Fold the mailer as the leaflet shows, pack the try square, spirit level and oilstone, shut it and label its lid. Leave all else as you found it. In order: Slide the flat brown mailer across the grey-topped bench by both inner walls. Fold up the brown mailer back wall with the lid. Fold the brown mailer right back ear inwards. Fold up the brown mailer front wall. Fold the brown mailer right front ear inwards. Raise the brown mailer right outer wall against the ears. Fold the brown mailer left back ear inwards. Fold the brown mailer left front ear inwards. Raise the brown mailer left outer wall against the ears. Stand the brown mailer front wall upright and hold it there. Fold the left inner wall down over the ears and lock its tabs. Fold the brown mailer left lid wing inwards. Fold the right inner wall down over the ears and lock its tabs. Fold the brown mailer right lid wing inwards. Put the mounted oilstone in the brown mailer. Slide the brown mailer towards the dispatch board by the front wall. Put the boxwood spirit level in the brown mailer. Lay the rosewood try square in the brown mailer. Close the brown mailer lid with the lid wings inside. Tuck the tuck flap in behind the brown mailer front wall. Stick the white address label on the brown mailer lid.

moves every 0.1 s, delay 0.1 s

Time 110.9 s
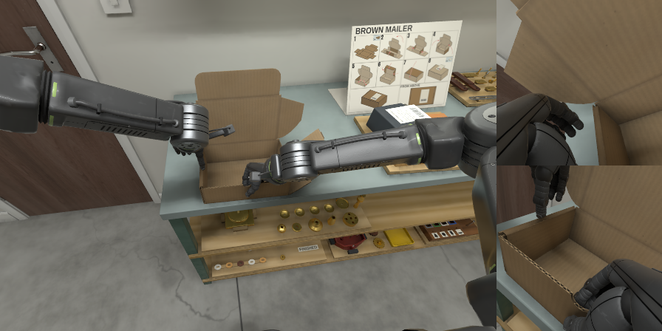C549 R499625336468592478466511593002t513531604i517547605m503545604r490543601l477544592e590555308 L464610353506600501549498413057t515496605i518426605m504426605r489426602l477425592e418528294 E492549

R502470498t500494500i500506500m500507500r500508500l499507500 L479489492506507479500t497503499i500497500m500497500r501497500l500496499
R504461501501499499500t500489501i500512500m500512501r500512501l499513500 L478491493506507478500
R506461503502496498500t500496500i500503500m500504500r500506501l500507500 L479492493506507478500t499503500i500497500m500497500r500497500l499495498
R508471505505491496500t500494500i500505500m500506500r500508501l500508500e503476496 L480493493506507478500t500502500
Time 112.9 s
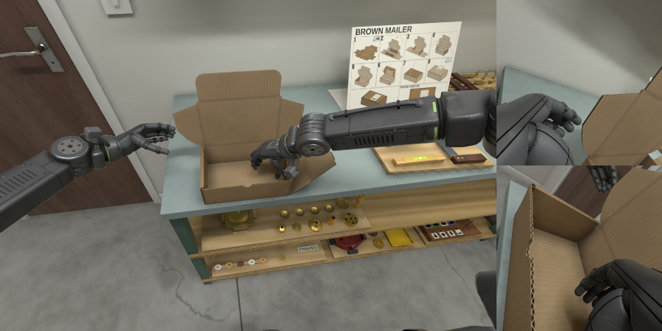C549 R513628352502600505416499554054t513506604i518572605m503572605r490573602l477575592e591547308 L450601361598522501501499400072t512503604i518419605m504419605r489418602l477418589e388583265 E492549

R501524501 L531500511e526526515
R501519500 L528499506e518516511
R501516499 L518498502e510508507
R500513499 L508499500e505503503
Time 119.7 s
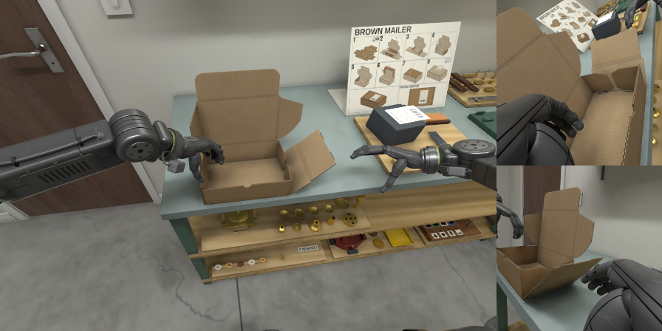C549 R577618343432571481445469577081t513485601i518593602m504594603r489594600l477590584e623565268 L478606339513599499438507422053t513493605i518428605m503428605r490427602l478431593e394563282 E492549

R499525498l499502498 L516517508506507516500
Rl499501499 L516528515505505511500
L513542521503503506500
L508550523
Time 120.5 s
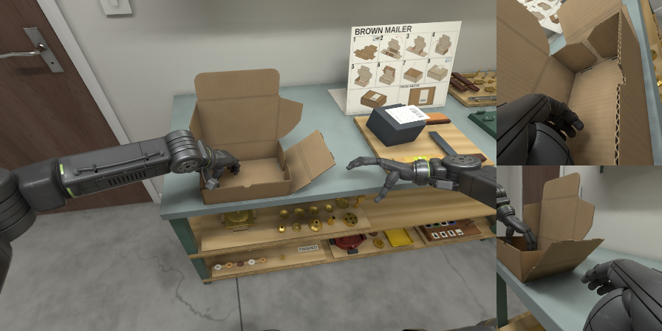C549 R577624342432571481445468577081t513485601i518593602m504594603r489594600l476592583e622569268 L484630349497600504432501427053t513493605i518428605m503428605r490427602l478431593e407572290 E492549

L499519500
L499516499
L499512498
L498512499
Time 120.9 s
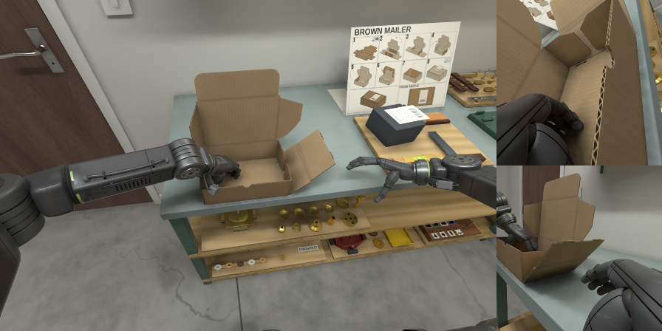C548 R577624343432571481445468577081t513485601i518593602m504594603r489594600l476592583e622569269 L484633350497600505432501427054t511494604i518428605m503428605r490427602l478431593e408574291 E492549

L497512499
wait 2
Lt503498500
Lt503498501
R498499501 Lm500499500
Lt503498501
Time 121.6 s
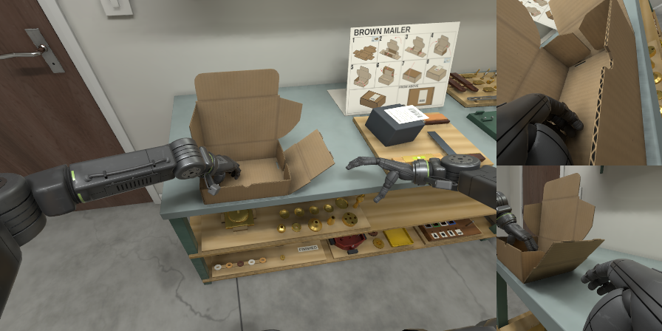C548 R577624343432571481445468577081t513485601i518593602m504594603r489594600l476592583e622569270 L484633350497600504432501427054t511494604i517427605m504428605r490427602l478431593e408574291 E492549

Lt504498501
Li501500501
hold
hold
Lt504498501
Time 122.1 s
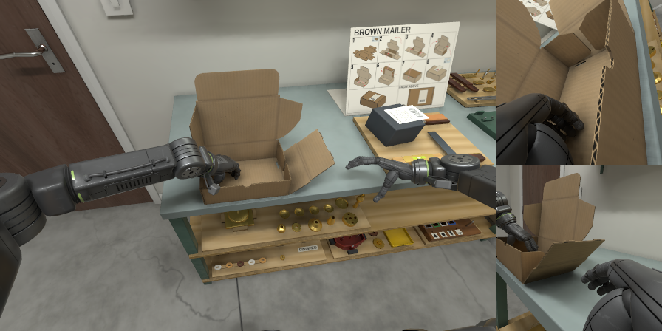C548 R577624343432571481445468577081t513485601i518593602m504594603r489594600l476592583e622569270 L484633350497600505431501427054t512494604i518427606m504427605r490427602l478430593e408574291 E492549

R497500501t500503502i500499501m500497502r500499501l500497502
R487499503t500504501i499500500m500499500r500497502e499505499
R475497505t500515504i499494502m500495501r500494502l501496503e498509499 Lt503498500i500499500l499495499
R466496506t500505502i500496502m500495501r500497502e497512499 Lt501492500i499502500m500502500
R463494507501500499500t500500501r500496501e496513500 Lt501486499i499505500m500504500
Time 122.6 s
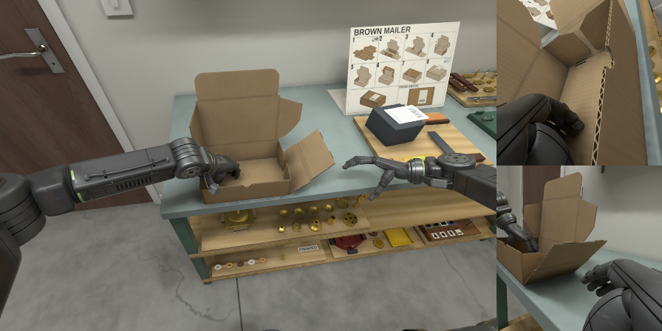C548 R572623344432571481445468577081t513494604i517590603m504590604r489590602l476588585e621571270 L484633350497600505431501427054t512494604i518427606m504427605r490427602l477428593e408574291 E492549

R465488507505498497500t500497500i500498502m500496501r500496500l500497502e496512501 Lt502483499i500508500m500505500
R467482507509496495500t500501500m500497500r500496500 Lt502487500i500507500m500502500
R470477508514493492500i500497501 Lt502490500i500506500
R472475509517492491500t500504501m500499500r500498500l500498501 Lt502493500i500504500m500498500
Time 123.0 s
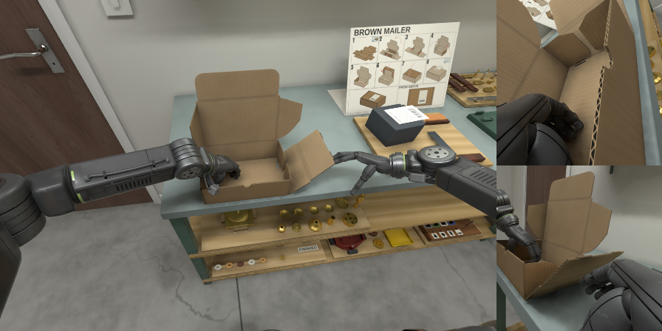C548 R559619347437576484440465572080t513493604i517585605m504585605r490585602l477585587e620574271 L484633350497600505432501427052t511493604i518427606m504431605r490427602l477425592e408574291 E492549

R474476509518491490500t500516503i500494502m500496501 Lt502495500i500503500
R474479509518490489500t500522503i500491502m500494501r500497500l500498501 Lt502496500m500498500
R473482509518490489500t501531500i500486502m500491500 Lt502496500i500502500
R471484510519490489500t501525498i500488501m500492499r500497500l500498501 Lt502497501i500501500m500499500
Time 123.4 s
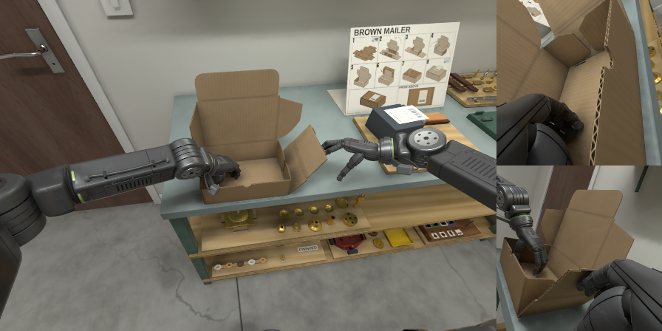C548 R552612349447584493429460558056t513510607i517577607m504580606r490583602l477583588e619573274 L484633350497600505432501427053t511494604i517428605m504429605r490427602l477425592e408574291 E492549

R469486509519490489500t502518496i500490500m500494499
R467488508519490489500t500488498i500496497m500489500r500485500l500487503 Lt501497501m500499500
R464491506516489490500t499478499i500505497m500495500r500491500l500492503
R460495505512489490500t499473500i500512498m500504500r500500499l500500501 L497512499t502498500
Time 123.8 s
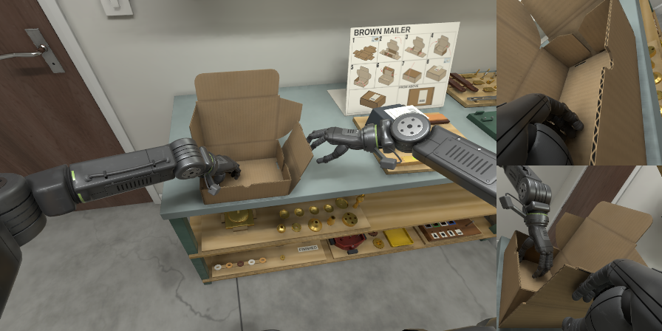C548 R541607353459591509417459538037t513518605i517566606m504568605r490571602l477573592e616575279 L484633350497600504432501427054t511495604i517428605m504428605r490427602l477425592e408574291 E492549

R457502503506489489500t499481500i500515499m500512500r500509500l500508498
R456510501500488487500i501513499
R462521501497487485500i501510499e471505534
R470529502496487483500t500501500i501504500m500499500r500498500l500499500
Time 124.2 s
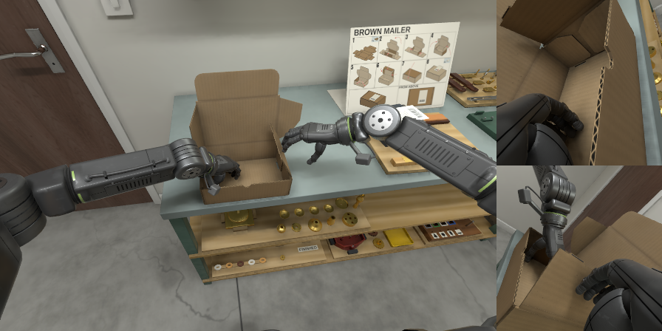C548 R527610354471595507408470524068t512499605i517579605m504579605r490580602l477580590e607578290 L484633350497600505432502427054t511495604i517428605m504428605r490427602l477425592e408574291 E492549

R481532503497487481500t500507500i500495500m500497500
R490532504497487481500t501517501i500487501m500494500r500494500l500496502
R497527505498488483500t502528498i500482500m500492500r500495500
R502522505498490485500t502529495i500482498m500490499r500493500l499495500
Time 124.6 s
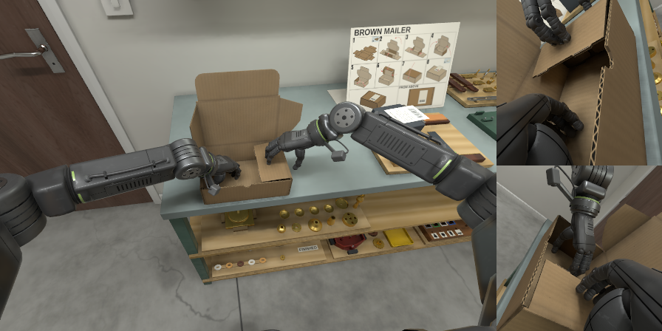C548 R523621355491600501401491510044t513515605i518570606m503574605r490575602l477575592e598579299 L485633350497600505432502427054t511495604i518428605m504428605r490427602l477425592e409574291 E492549

R504516504499493490500t501520494i500486497m500490499r500492500l499493500 Lt501498501
R504513503499495494500t499491500i500498500m500493501r500493500l499495500
R503510503500496498500t498486501r500495500l500497500
R503508503500497499500t499496501i500499500m500500501r500498500l500497500
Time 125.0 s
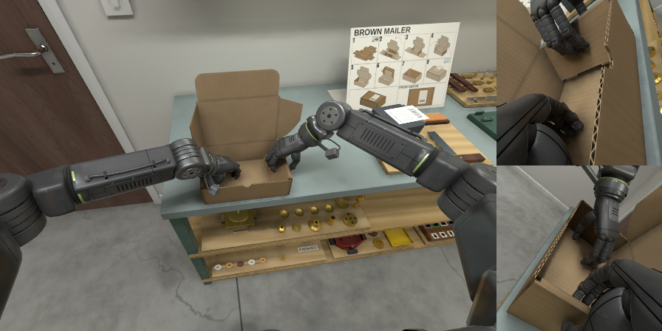C548 R525625356500600499400500503031t513521604i518563605m503566605r490567602l477569592e594579301 L485633350497600505432501427054t511495604i517428605m503428605r490427602l477425592e408574291 E492549

R503506503500497500500t500507499i500496499l500494500
R502505503500497500500t501510499m500500499r500499500
R500503503500497500500t500507499i500497500m500499499l500496500
R499502502500497500500t500505499i500496500m500498499
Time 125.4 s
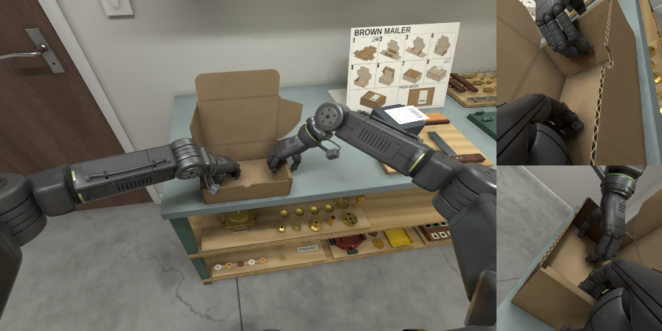C548 R526627356500600500400500499028t513523603i518562605m503566605r490566602l477563592e593580302 L485633350497600504432501427054t511494604i518428605m503428605r490427602l477425592e409574291 E492549

R499502502500496500500t500505499i500495500m500498500r500499500l500498500
R499502502500496500500t500505499i499495499m500498500r500498500l500498500
Rt500506499i499494499m500497500l500498500
R500503502t500507499i499493499m500497500r500498500l500498500
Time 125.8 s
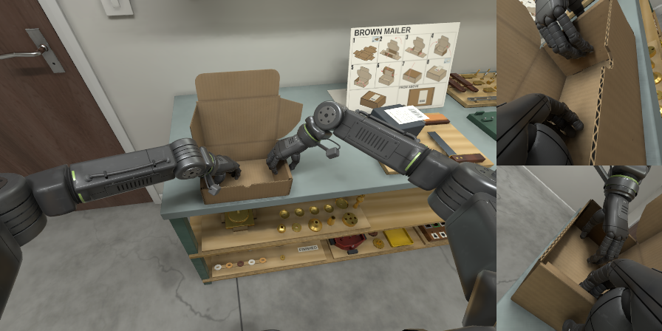C548 R525627357500600500400500494022t513528603i518561605m503564605r490564602l477561592e592580303 L485633350497600504432501427054t511494604i518428605m503428605r490427602l477425592e409574291 E492549

R501503501500500502500t501508498i500492499m500497500r500498500
R501502501500500505500t501509497i500491498m500496499r500498500l500498500
R501502501499500509500t501511496i500490498m500496499r500498500l500498500
R502501501498500511500t501512496m500496499r500497499l500499500
